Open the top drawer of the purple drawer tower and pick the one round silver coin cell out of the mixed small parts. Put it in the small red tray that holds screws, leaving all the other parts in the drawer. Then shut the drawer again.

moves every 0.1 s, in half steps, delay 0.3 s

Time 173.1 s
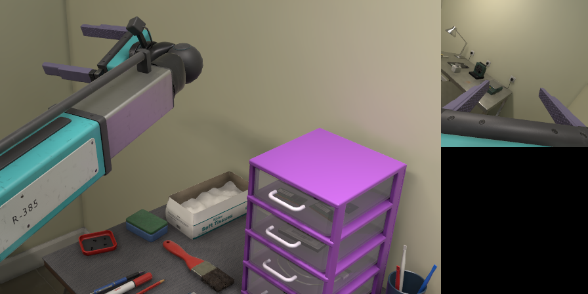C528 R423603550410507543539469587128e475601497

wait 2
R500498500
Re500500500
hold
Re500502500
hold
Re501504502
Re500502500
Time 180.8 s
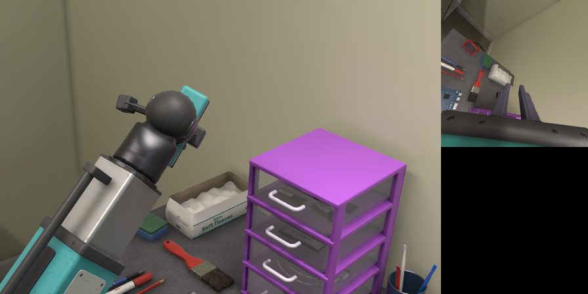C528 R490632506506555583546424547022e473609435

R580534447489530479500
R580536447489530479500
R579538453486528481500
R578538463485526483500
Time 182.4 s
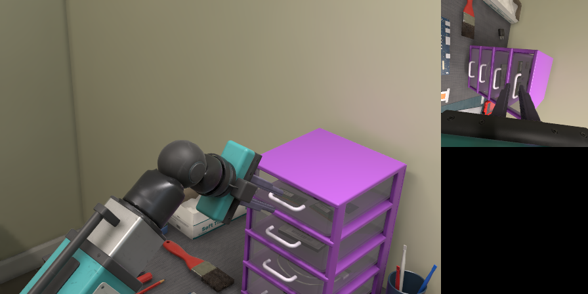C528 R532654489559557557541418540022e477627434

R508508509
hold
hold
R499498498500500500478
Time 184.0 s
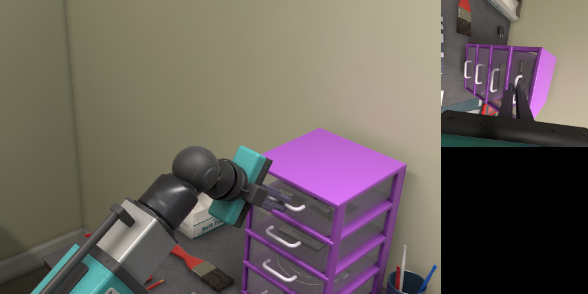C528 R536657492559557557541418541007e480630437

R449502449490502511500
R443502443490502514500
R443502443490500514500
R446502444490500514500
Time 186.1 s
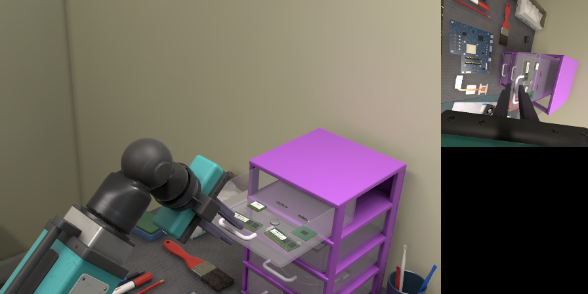C528 R512658468548574547553433552019e465622422

R498470501515522517514
R506474506516524518500
R511478510515524521500
R513480513515524521500
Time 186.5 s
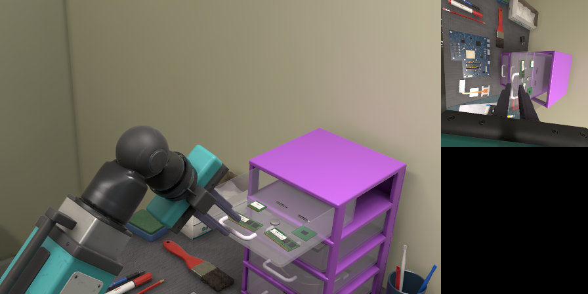C528 R510651466547575547562434542019e464617421

R518480517515524521500
R520478521515524521500
R523478521515524521500
R522480524514524522500
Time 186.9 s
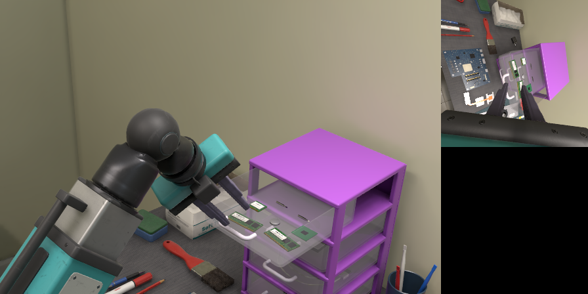C528 R512646469544576548578441522033e468611422

R525486525514524522500
R526498526514524522500
R527510528514524522500
R527518528514524522500
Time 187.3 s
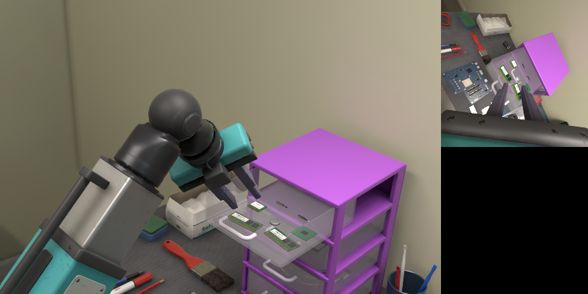C528 R517642474540578548589454501033e475605427

R528522525513524520500
R526526524511524521500
R525526525511526521500
R522524524511526521500
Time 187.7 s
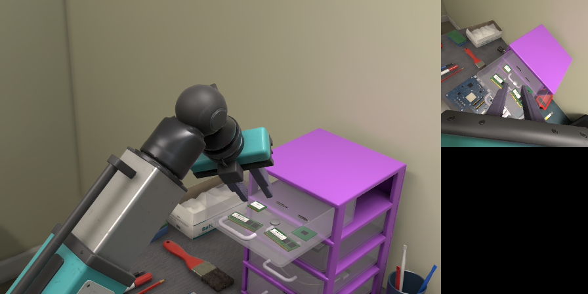C528 R523644479536579549593470480033e483605432

R521524522511524521500
R520526521510524520500
R518532517508520516500
R512536516505512511500
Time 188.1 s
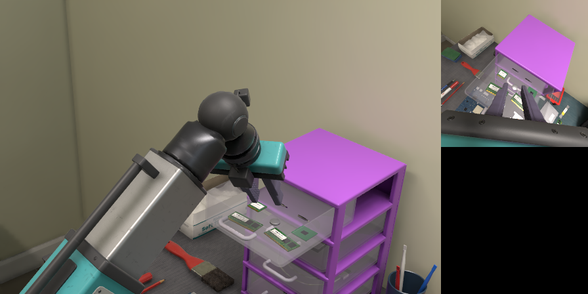C528 R528650485532581549591488461033e490608436

R508530509501506506500
R502514503
hold
hold
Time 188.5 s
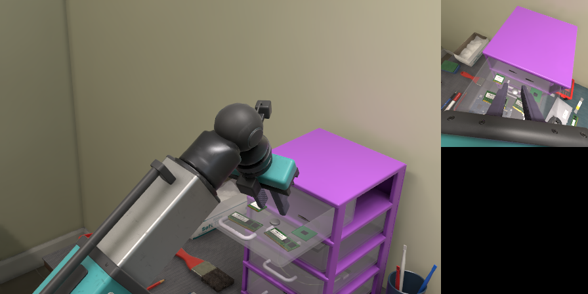C528 R531658488529582549586500449033e495614440

hold
R504508502
R508518505
R508522505
R506520506
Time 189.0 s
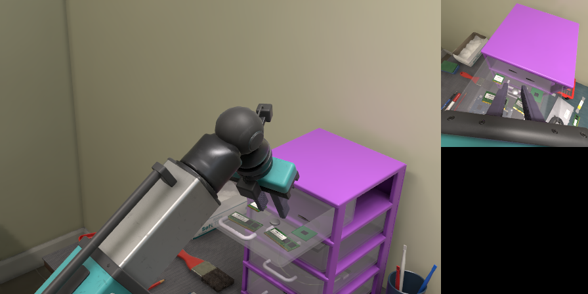C528 R531658488529582549586500449033e495614440

R505516504
R504512502
R503506501
hold
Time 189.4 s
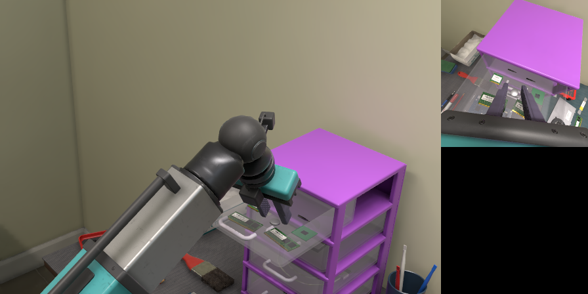C528 R533662489529582549586500449033e496618441

hold
R500504500500500500484
hold
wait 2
R501504502
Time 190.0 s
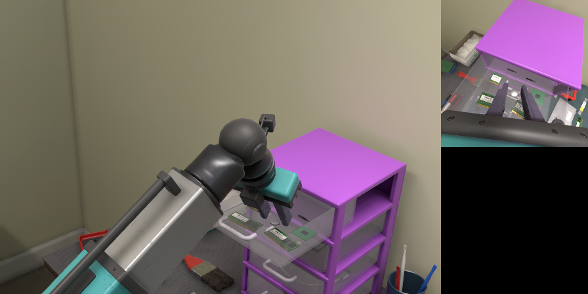C528 R533663490529582550586500449033e497619441

hold
hold
hold
R498484501502500499500
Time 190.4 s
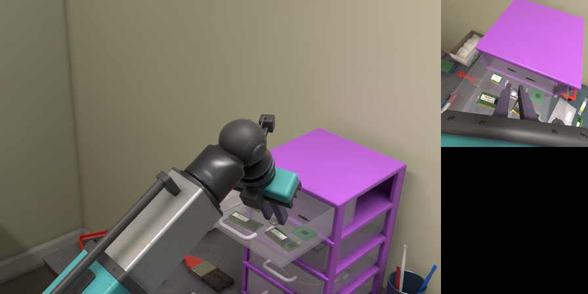C528 R533663490529582550586500449019e497619441

R491464501503498498500
R477440505511494495500
R462424512516492492500
R448424526520490490500
R436432540520486490500
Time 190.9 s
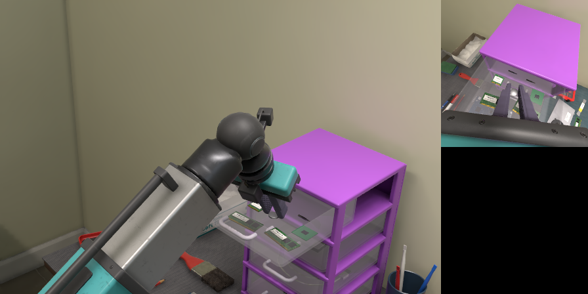C528 R531656490530579553587500451019e494615439

R433452556518484491500
R432472568515484493500
R433494577510486496500
R434510579506486499500
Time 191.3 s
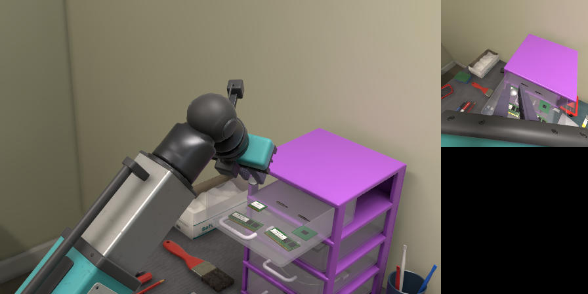C528 R520643496530570565591500458019e486610437

R434526576504486500500
R435536574503486501500
R437544570503488501500
R440552566501488502500
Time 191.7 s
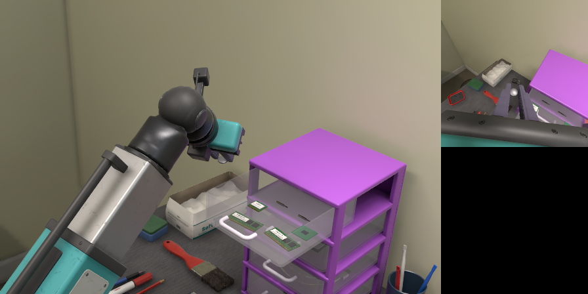C528 R505642513525565572595500468019e476611446

R443558564500484500500
R445564563500482500500
R449570558503484501500
R451574554503484501500
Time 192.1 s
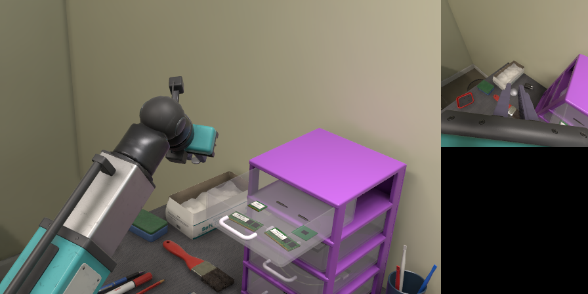C528 R492653528518565574597500477019e469620457

R455578549500482500500
R459582547500480500500
R460584546500480500500
R461586543498482501500
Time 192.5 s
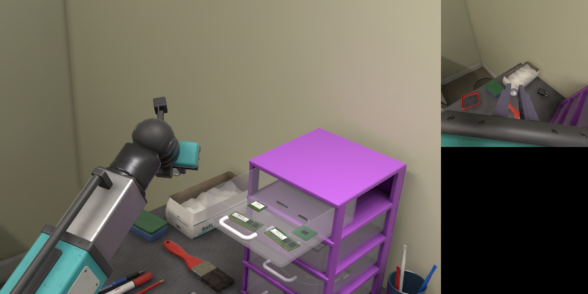C528 R480670541507564576600500491019e464636468

R463586542496482500500
R462586540493480500500
R459584537490482499500
R458580531490486499500
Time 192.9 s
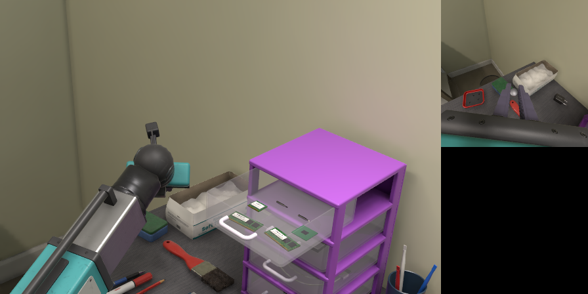C528 R472687550498565576600500503019e464648474

R458564519493490500500
R465546508496494500500
R478524499
hold
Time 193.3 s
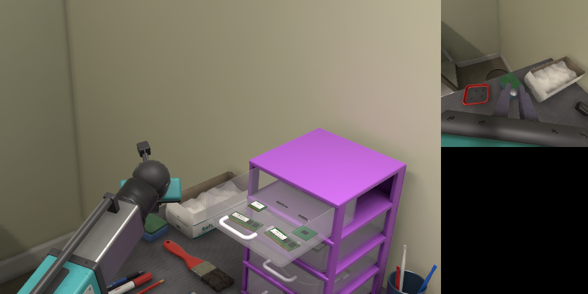C528 R464704557489570571599500515019e462660485

hold
hold
R478508499500494500500
R457516499500488500500
R441524499500486500500
